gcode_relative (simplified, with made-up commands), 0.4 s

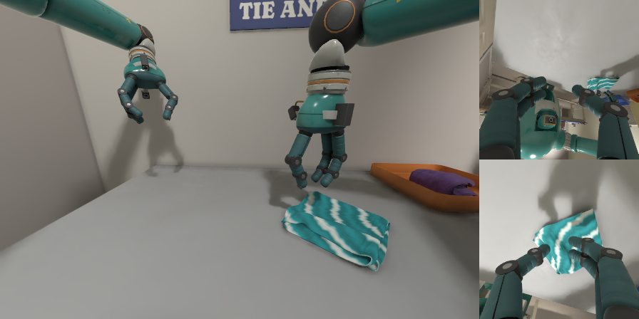R 484 -98 85, 1 1 -100, 48 -88 0, 28, tips 0 -23 145, 12 22 147, -12 22 147. L 557 248 199, -48 -35 -80, 61 -80 -2, 40, tips 0 29 145, 12 -28 147, -12 -29 147. Base. Head 6 17. Camera 195 9 207, 95 10 -29, 10 -99 0

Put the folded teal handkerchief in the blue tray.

T1 G91 G1 X-6.1 Y-45.4 Z0.9 A-0.1 B0.3 C16.6 S27.8
T2 G91 G1 X0.0 Y0.0 Z0.0 A0.0 B0.0 C0.0 S40.0
